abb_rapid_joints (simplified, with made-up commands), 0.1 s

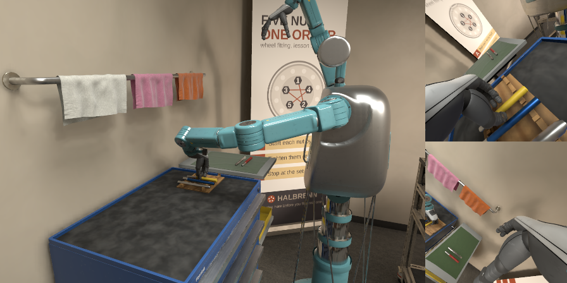R joints 162 7 -87 47 -70 115 -135, 338 -78 1595, 0 0 -100, 100 0 0, 96, tips 15 -12 123, 21 106 124, 4 106 125. L joints 78 43 -80 56 118 -75 -82, 542 289 995, 0 0 -100, -5 100 0, 21, tips 15 -28 124, 21 -64 125, 4 -65 125. Torso joints 390. Base. Camera -27 1288 1439, 44 -86 -24, -89 -46 -1
T_ROB_R: MoveAbsJ [162.3,7.3,-87.4,47.2,-70.1,115.3,-134.7], v10, fine, tool0;
T_ROB_R: g_MoveTo 96.0;
T_ROB_R: Set_thumb [15.0,-12.0,123.1];
T_ROB_R: Set_index [21.2,105.6,124.3];
T_ROB_R: Set_middle [4.0,106.3,125.3];
T_ROB_L: MoveAbsJ [78.2,43.3,-80.1,56.4,118.0,-74.9,-82.0], v10, fine, tool0;
T_ROB_L: g_MoveTo 21.0;
T_ROB_L: Set_thumb [15.0,-28.5,124.2];
T_ROB_L: Set_index [21.4,-64.3,124.9];
T_ROB_L: Set_middle [4.5,-64.6,125.1];
Set_torso [390.0];
Set_base [0.0,0.0,0.0];

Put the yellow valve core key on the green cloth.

T_ROB_L: MoveAbsJ [77.5,42.8,-80.0,55.6,117.8,-74.5,-82.6], v60, fine, tool0;
T_ROB_L: Set_thumb [15.1,-28.4,124.2];
T_ROB_L: Set_index [21.4,-64.4,124.9];
T_ROB_L: Set_middle [4.5,-64.8,125.2];
Set_base [-0.1,0.2,0.0];
